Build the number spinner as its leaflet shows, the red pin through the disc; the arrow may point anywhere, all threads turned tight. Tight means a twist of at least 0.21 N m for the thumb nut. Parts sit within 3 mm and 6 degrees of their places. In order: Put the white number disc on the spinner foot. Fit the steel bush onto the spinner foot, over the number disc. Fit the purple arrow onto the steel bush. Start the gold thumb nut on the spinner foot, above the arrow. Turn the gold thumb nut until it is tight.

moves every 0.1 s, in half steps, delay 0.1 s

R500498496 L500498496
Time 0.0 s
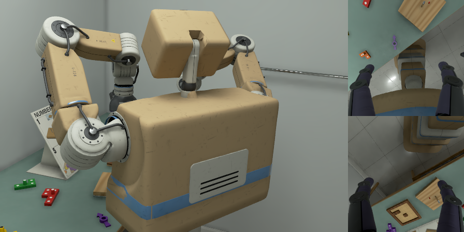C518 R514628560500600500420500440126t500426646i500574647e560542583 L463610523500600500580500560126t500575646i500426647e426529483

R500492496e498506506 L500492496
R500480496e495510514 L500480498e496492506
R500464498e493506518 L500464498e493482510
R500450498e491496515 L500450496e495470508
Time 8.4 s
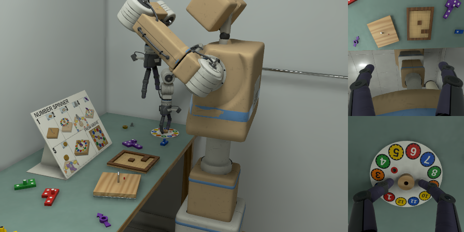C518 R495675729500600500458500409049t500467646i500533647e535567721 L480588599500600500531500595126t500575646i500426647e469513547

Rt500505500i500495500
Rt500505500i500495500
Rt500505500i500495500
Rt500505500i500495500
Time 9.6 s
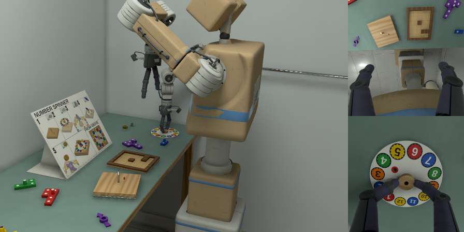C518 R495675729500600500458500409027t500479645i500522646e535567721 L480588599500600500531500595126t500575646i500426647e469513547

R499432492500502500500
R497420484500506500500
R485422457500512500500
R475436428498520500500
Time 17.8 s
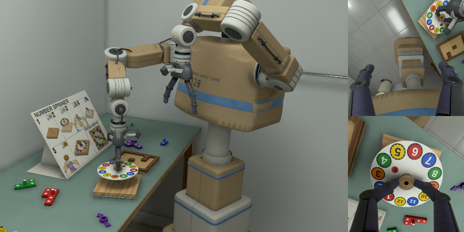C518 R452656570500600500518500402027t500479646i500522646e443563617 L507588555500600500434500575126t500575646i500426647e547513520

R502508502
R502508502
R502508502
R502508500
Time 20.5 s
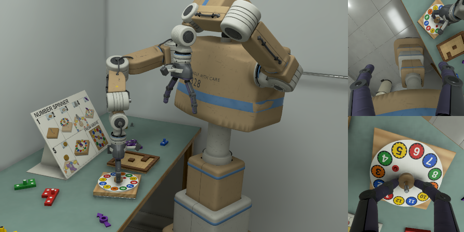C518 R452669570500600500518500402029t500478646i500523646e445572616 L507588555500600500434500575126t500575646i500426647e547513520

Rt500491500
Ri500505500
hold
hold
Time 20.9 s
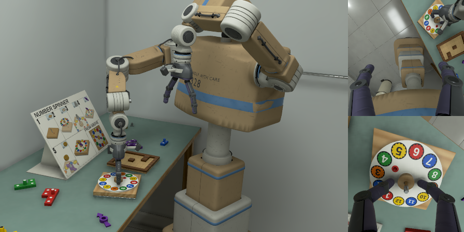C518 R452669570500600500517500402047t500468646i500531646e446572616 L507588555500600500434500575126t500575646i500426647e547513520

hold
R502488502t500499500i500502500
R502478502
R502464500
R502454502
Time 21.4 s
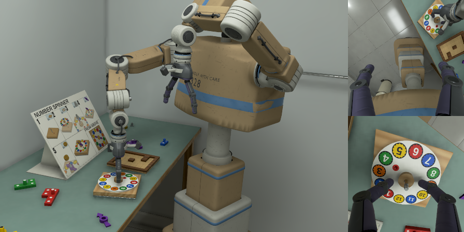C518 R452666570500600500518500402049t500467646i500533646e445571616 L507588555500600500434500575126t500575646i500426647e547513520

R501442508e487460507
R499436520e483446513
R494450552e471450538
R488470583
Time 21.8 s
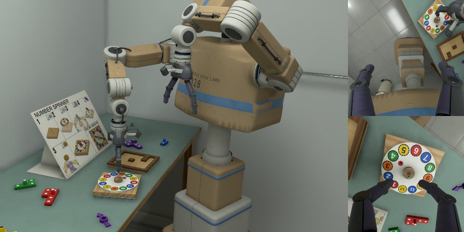C518 R452655573499600500518500402050t500467646i500533646e442562618 L507588555500600500434500575126t500575646i500426647e547513520

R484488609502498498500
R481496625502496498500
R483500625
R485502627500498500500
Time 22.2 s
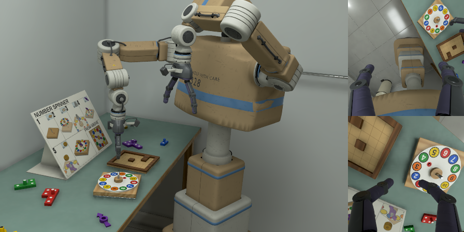C518 R448653596500600500519500402050t500467646i500533646e433558637 L507588556500600500434500575126t500575646i500426647e547513520

R487500625500496500500e485494621
R487500625
R487500627
R487500627502498500500
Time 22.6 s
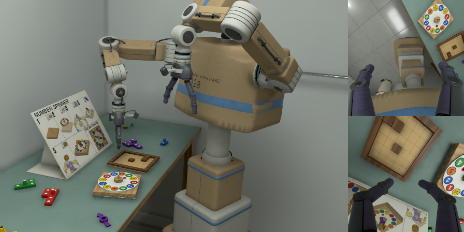C518 R445653619500600499521499402050t500467646i500533646e430558663 L507588556500600500434500575126t500575646i500426647e548514520

R489500628502496500500
R491500626
R493500626502498500500
R497500628502498500500
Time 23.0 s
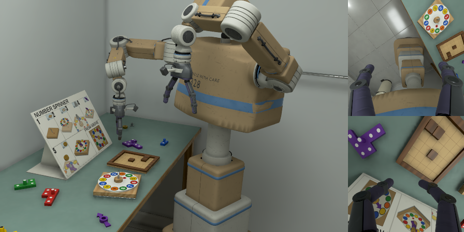C518 R442654650500600499523499403050t500467646i500533646e438559693 L507588556500600500434500575126t500575646i500426647e548514520

R499500626502498500500
R499500628502498500500
R501500628502498500500
R503500629502496500500
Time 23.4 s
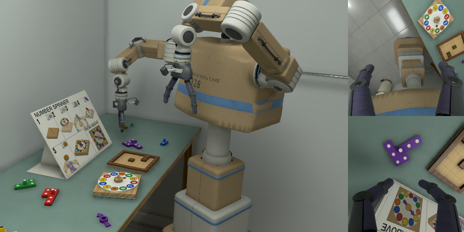C518 R441655677501600500525499403050t500467646i500533646e459562717 L507588556500600500434500575126t500575646i500426647e548514520

R505500629
R505500627502496502500
R507500627
R509500627
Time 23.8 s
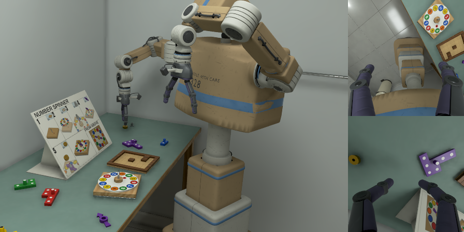C518 R442655704501600500527500404050t500467646i500533646e479561728 L507588556500600500434500575126t500575646i500426647e548514520

R511500627502496500500
R513500625
R513504621
R512508613502498502500
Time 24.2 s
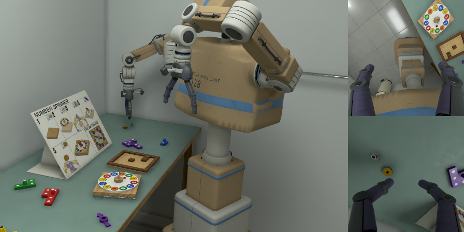C518 R444656731501600500528500404050t500467646i500533646e489558731 L507588556500600500434500575126t500575646i500426647e548514520

R511518599502496502500
R510528585
R506534557
R504532528
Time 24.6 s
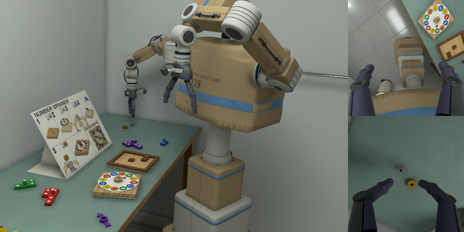C518 R446661751500600500530500405050t500467646i500533646e486558730 L507588556500600500434500575126t500575646i500426647e548514520

R503518510
hold
hold
hold
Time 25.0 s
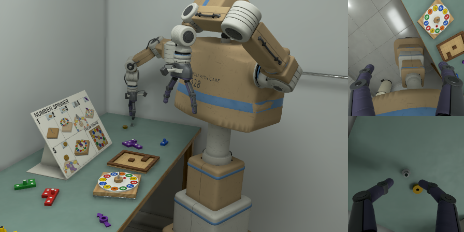C518 R446665753500600500530500405050t500467646i500533646e484561729 L507588556500600500434500575126t500575646i500426647e548514520

hold
hold
R502498496
hold
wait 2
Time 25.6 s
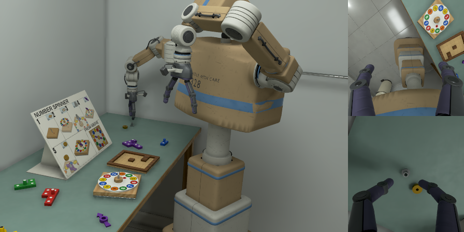C518 R446665753500600501530500405050t500467646i500533646e484561729 L507588556500600500434500575126t500575646i500426647e548514520

R504510498t500505500i500490500e496518498
R504524500
R504534502500498500500t500505500i500495500
R504538500t500505500i500496500
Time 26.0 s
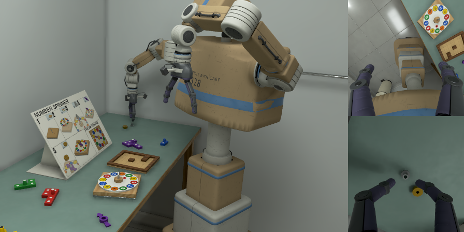C518 R446669753500600500530500405038t500471646i500525646e483564729 L507588556500600500434500575126t500575646i500426647e547513520

R504532500t500505500
R502520500t500502499i500496499
R502508498t500506498i500490497
Rt500502500i500497500
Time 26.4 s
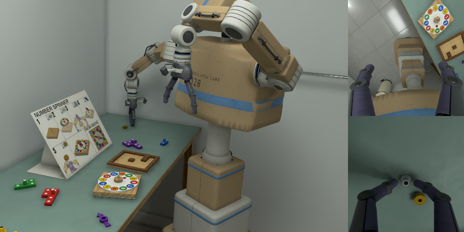C518 R446676753500600500531500405030t500476645i500522646e481569728 L507588556500600500434500575126t500575646i500426647e548514520

Rt500506499i500493498
Rt500498501i500505502
Rt500503501i500499502
Ri500499502
hold
Rt500505500i500495500
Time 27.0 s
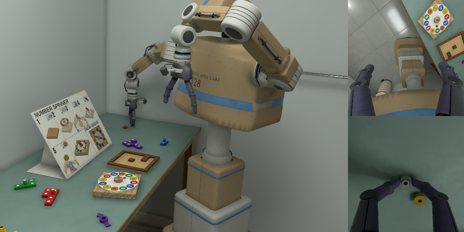C518 R446676753500600500531500405023t500480646i500519647e481569728 L507588556500600500434500575126t500575646i500426647e548514520

Rt500505500i500495500
Rt500505500i500495500
Rt500505500i500494500
Rt500501500i500497499
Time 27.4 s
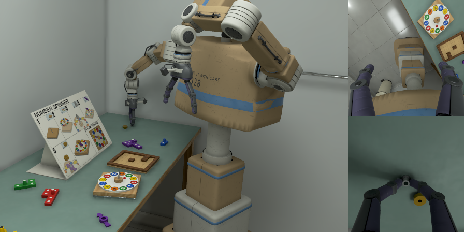C518 R446676753500600500531500405011t500486646i500514647e481569727 L507588556500600500434500575126t500575646i500426647e547514520

Rt500504498i500492496
Rt500507496i500487494
Rt500509496
Rt500509496i500488495
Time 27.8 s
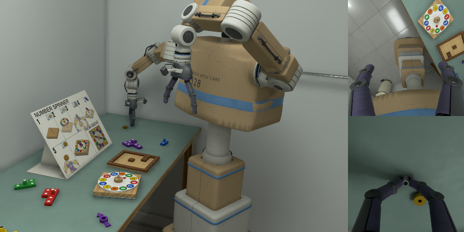C518 R446676753500600500531500405009t500486646i500512646e481569727 L507588556500600500434500575126t500575646i500426647e547514520

hold
hold
hold
hold
R504478500498500500500
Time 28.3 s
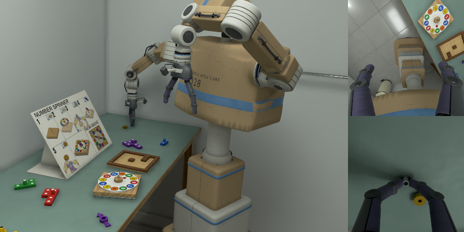C518 R446676753500600500531500405008t500487645i500512646e481569727 L507588556500600500434500575126t500575646i500426647e548514520

R504456498e514482507
R504428496e523462512
R505412490
R505414464500494500500
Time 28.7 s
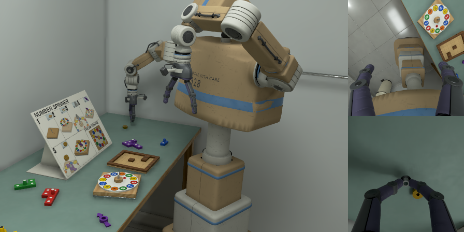C518 R446668753500600500531500405008t500487645i500512646e484565729 L507588556500600500434500575126t500575646i500426647e548514520

R503428436500488500500
R501452408498484500500
R502474386498480500500
R503488374498478500500
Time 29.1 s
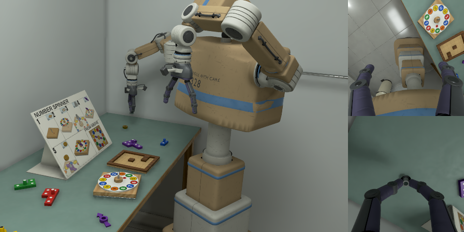C518 R446653741500600500538500407008t500487645i500512646e491555731 L507588556500600500434500575126t500575646i500426647e548514520

R503492370498478500500e490512499
R505496372498478500500
R505498372498478500500
R507498372498480500500
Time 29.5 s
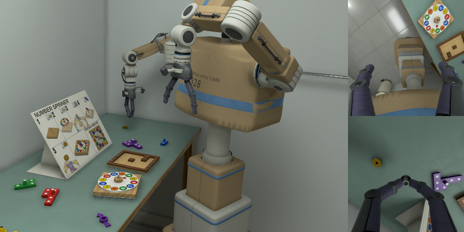C518 R446652718500600500550500413008t500487645i500512646e490556731 L507588556500600500434500575126t500575646i500426647e548514520

R507496372498480500500
R507494374498480500500
R509496372498480500500
R511496370498480500500
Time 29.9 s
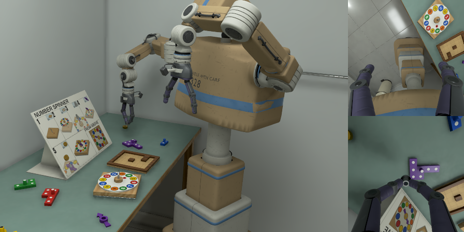C518 R447652688500600500564501423008t500487645i500512646e474558726 L507588556500600500434500575126t500575646i500426647e548514520

R511496374498482500500
R511496372498482500500
R511496370498482500500
R511496372500482500500e406510361
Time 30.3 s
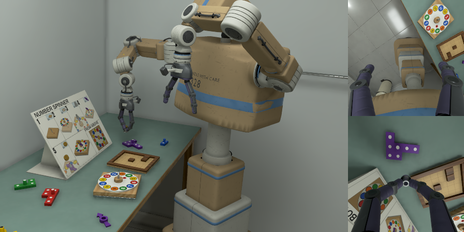C518 R448652661500600500574500433008t500487645i500512646e449560709 L507588556500600500434500575126t500575646i500426647e548514520

R513496375500482500500e424500356
R512496385498484500500e447488366
R511496401498486500500e466482385
R507496430500490500500e482490422
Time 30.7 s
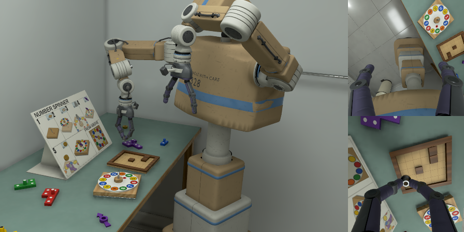C518 R450652634500600500582500443008t500487645i500512646e432561679 L507588555500600500434500575126t500575646i500426647e547513520

R507496456500492500500
R505496480
hold
R502496498498500500500
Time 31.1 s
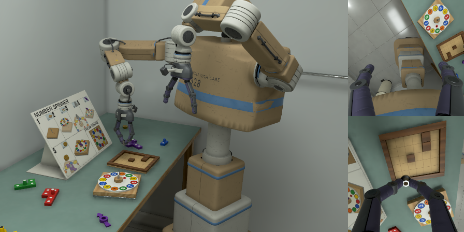C518 R451652624500600500585500448008t500487645i500512646e430560666 L507588556500600500434500575126t500575646i500426647e547513520

hold
hold
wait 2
R504498502
R504496504
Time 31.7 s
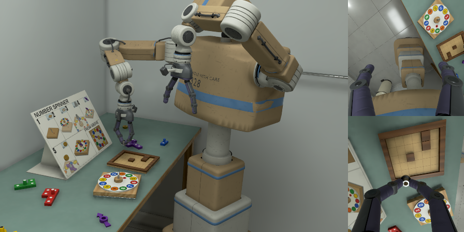C518 R451651624500600499585500448008t500487645i500512646e430560667 L507588556500600500434500575126t500575646i500426647e547513520

hold
hold
hold
B501501504
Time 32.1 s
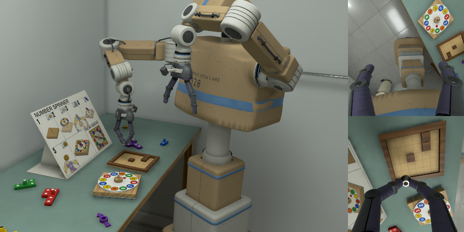C518 R451651624500600499585500448008t500487645i500512646e430560667 L507588556500600500434500575126t500575646i500426647e547513520

B504503516
B509507533
B513511549
B515514561
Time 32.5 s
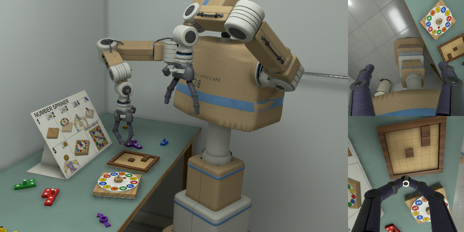C518 R450651618500600499588499452008t500487645i500512646e427560659 L509588552500600500430500572126t500575646i500426647e551513518

B517515568
B517515567
B516515564
B514513555
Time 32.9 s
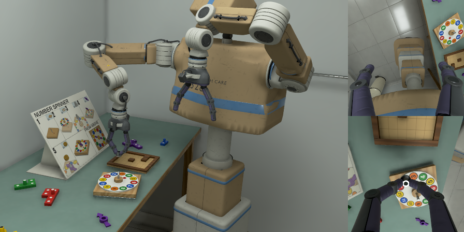C518 R450651589500600499595500469008t500487645i500512646e419560626 L520588535500600500418500558126t500575646i500426647e568513510

B510508539
B506504522
hold
hold
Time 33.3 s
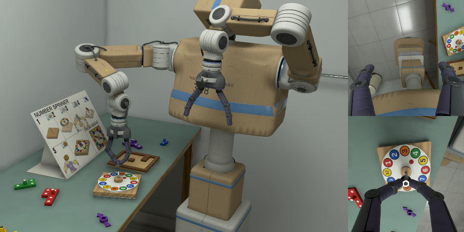C518 R453651570500600500598500481008t500487645i500512646e418560604 L529588525500600500412500547126t500575646i500426647e579513507

hold
hold
hold
hold
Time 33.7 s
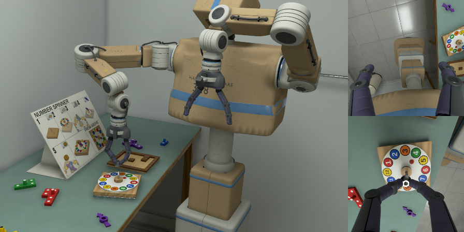C518 R452651571500600499598500481008t500487645i500512646e418560603 L529588526500600500412500547126t500575646i500426647e579513507

hold
hold
R504500500t500507497i500489495
R504504498t500507498i500490496
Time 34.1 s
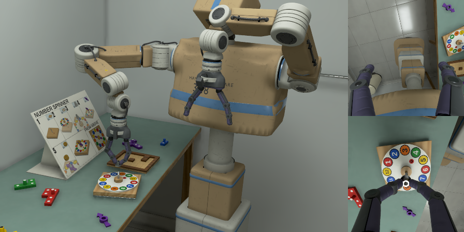C518 R452651570500600499598500481008t500487645i500512646e418560603 L529588526500600500412500547126t500575646i500426647e579513507

R504506498502500500500t500506498
R504506500i500491497
R504506500
R504508500t500506498i500492497
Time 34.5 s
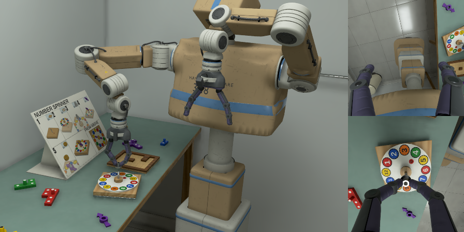C518 R453653570500600500598500481009t500487646i500512646e418561602 L529588526500600500412500547126t500575646i500426647e579513507

R504508500
R502508502
R502508502
R502508500
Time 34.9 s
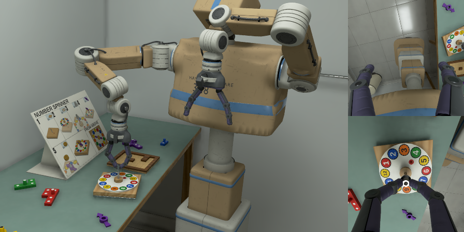C518 R453655570500600500598500481009t500487646i500512647e418562602 L529588526500600500412500547126t500575646i500426647e579513507

R502506500
R504506502
R504508502
R502508500
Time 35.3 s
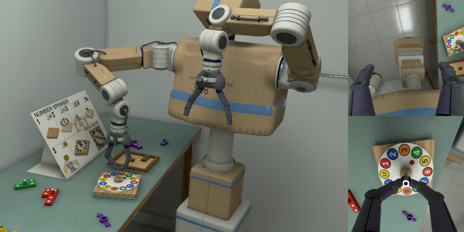C518 R453658570500600500598500481009t500487646i500512647e418564602 L529588526500600500412500547126t500575646i500426647e579513507

R502506500
R502506500
R504508502
R504508502
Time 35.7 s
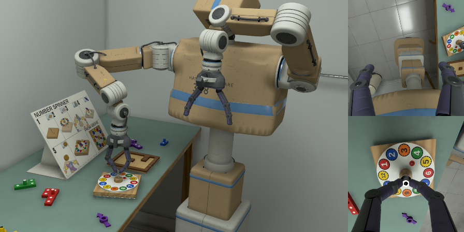C518 R453660570500600500598500481009t500487646i500512647e419565602 L529588526500600500412500547126t500575646i500426647e579513507

R502506500
R502506500
R502508500
R504508500
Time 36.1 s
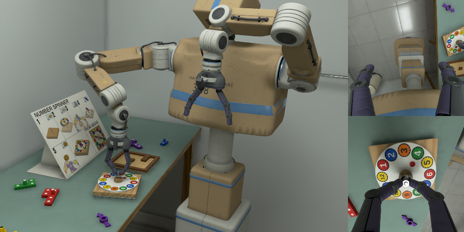C518 R453662570500600500598500481009t500487646i500512647e419566601 L529588526500600500412500547126t500575646i500426647e579513507

R504508502
R502506502
R502504500
hold
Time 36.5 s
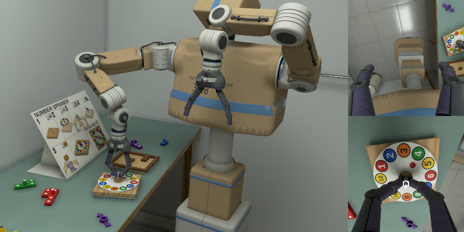C518 R453664570500600500598500481009t500487646i500512647e419568601 L529588526500600500412500547126t500575646i500426647e579513507

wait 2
Rt500503499i500496499
Rt500501500i500499500
Rt500498500i500502500
Rt500496500i500504500
Rt500493500i500507500
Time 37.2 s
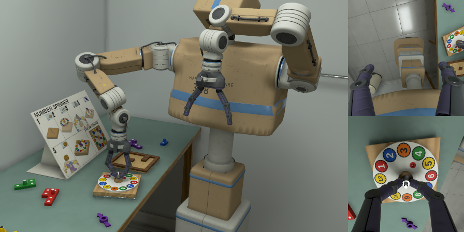C518 R453665570500600500598500481011t500486646i500513647e419568601 L529588526500600500412500547126t500575646i500426647e579513507

Ri500506500
Rt500497500
hold
hold
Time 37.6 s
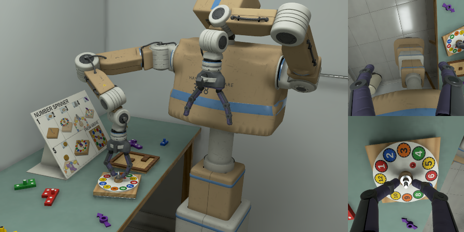C518 R453665570500600500598500481024t500479646i500520647e419568601 L529588526500600500412500547126t500575646i500426647e579513507

hold
R502480502t500489500i500511500
R502462500t500480500i500519500
R503448492500496502500t500483500
R501448480500492502500
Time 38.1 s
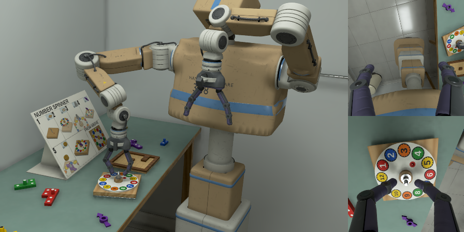C518 R453662570500600500598500481035t500474646i500525647e419566602 L529588526500600500412500547126t500575646i500426647e579513507

R499460454500480500500 L504498500
R497478426502468500500e518482445
R495494401502460500500e530484424
R494502385500454500500
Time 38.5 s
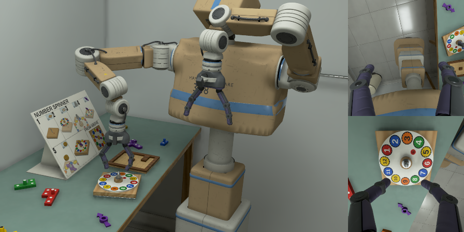C518 R452654561500600500600500495062t500460646i500539647e420561595 L529588526500600500412500547126t500575646i500426647e579513507

R494506383498452500500
R494506385498452502500
R494512391498452502500
R495518399498456502500
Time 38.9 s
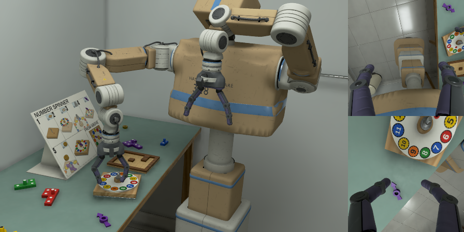C518 R450655539501600501597499524062t500460646i500539647e429560578 L529588526500600500412500547126t500575646i500426647e579513507

R494528413498464502500
R495534427498470502500
R497534454498480502500
R501530480498490502500
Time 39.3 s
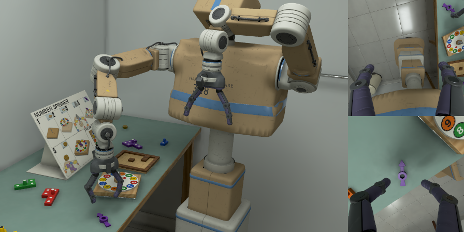C518 R448661517500600501584499554062t500460646i500539647e444564564 L529588526500600500412500547126t500575646i500426647e579513507

R500518496
hold
hold
hold
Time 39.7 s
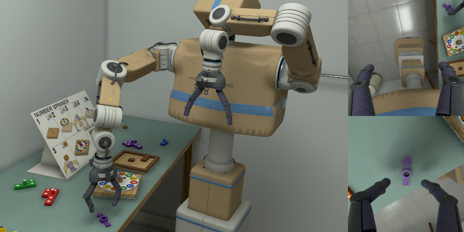C518 R448665514500600500582500557062t500460646i500539647e448567561 L529588526500600500412500547126t500575646i500426647e579513507

hold
hold
R502498504
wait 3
R504510504t500505500i500495500
